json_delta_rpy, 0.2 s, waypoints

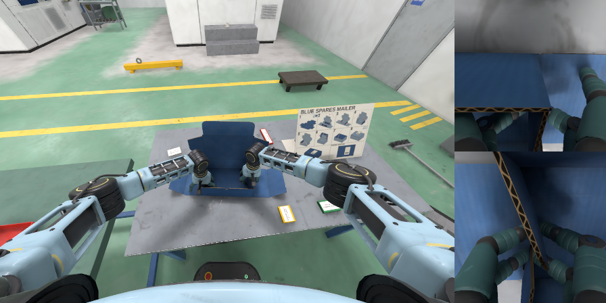R 509 -111 19, -1 1 -100, 2 100 1, 0, tips 18 2 126, 19 15 128, -19 6 125, -19 -7 125. L 477 117 16, 1 2 -100, 2 100 2, 112, tips 20 64 132, 19 -67 130, -19 -6 124, -19 8 125. Base. Head 0 50. Camera 124 -1 706, 64 0 -76, 0 -100 0

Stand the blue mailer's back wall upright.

{"right": {"position": {"x": 1.6, "y": 1.1, "z": -11.8}, "rotation": {"roll": -0.5, "pitch": -0.4, "yaw": -0.4}, "thumb": {"thumb_x": 0.1, "thumb_y": 18.6, "thumb_z": -12.9}, "index": {"index_x": 0.0, "index_y": -23.6, "index_z": -10.4}, "middle": {"middle_x": 0.0, "middle_y": -15.2, "middle_z": -9.1}, "ring": {"ring_x": 0.0, "ring_y": 15.8, "ring_z": -9.3}}, "left": {"position": {"x": 0.2, "y": 0.3, "z": -4.8}, "rotation": {"roll": 0.1, "pitch": 0.3, "yaw": 0.0}, "thumb": {"thumb_x": -1.0, "thumb_y": 1.0, "thumb_z": -1.0}, "index": {"index_x": 0.0, "index_y": 1.7, "index_z": 0.6}, "middle": {"middle_x": 0.0, "middle_y": -39.0, "middle_z": 11.0}, "ring": {"ring_x": 0.0, "ring_y": 42.0, "ring_z": 10.0}}, "base": {"forward": 0.0, "left": 0.1, "turn_left": 0.0}}
